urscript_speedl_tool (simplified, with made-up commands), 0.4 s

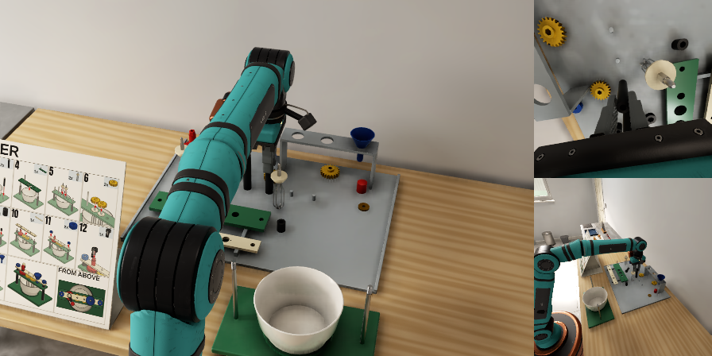R 5 854 1117, 0 100 0, -23 0 -97, 17. Base. Camera 1801, 0 62 78, 100 0 0

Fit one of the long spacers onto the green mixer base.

speedl(in_tool([0.000, 0.000, -0.089, 0.00, 0.00, 0.00]), a=5)
rq_move(226)
set_base([0.000, 0.000, 0.000])
